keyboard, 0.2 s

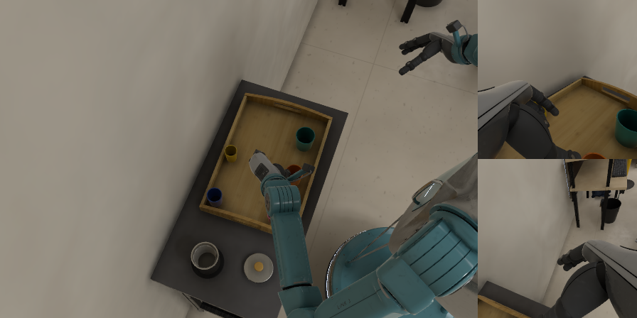R 370 1006 704, -78 62 -7, 26 42 87, 96, tips 15 -12 123, 21 106 124, 4 106 125. L 48 1170 499, 33 84 42, 78 0 -62, 43, tips 15 -7 124, 15 -86 125, 6 -44 74. Base. Camera 1284, -3 92 40, 100 4 0

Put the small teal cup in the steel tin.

L> d26 f1 w34 e6 x1
